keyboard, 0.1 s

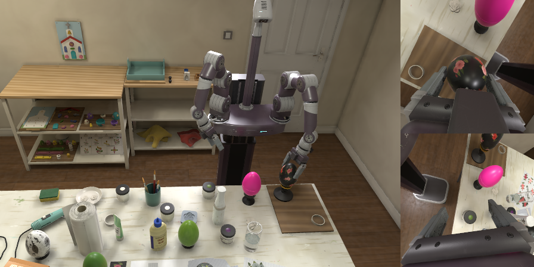R 143 1116 1405, 52 84 -15, 37 -38 -85, 94. L 551 1207 1323, -30 94 -15, -40 1 92, 93. Base. Camera 1407, 3 59 80, 100 -5 0

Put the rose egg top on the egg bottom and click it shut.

R> w1 L> f2 x10
